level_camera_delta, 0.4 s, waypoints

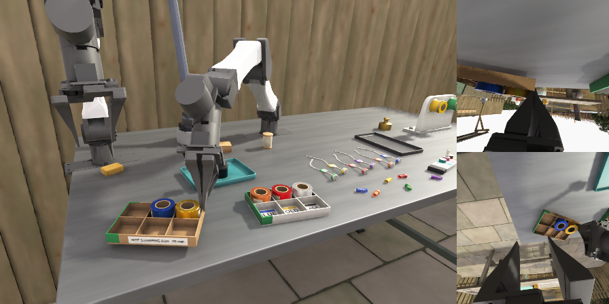R -241 172 492, 16 95 -28, 87 0 49, 55. L -42 297 472, -3 70 -71, 100 -3 -6, 1. Camera 335, 1 37 93, 100 -2 0

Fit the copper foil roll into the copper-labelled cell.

L500513498499498501499
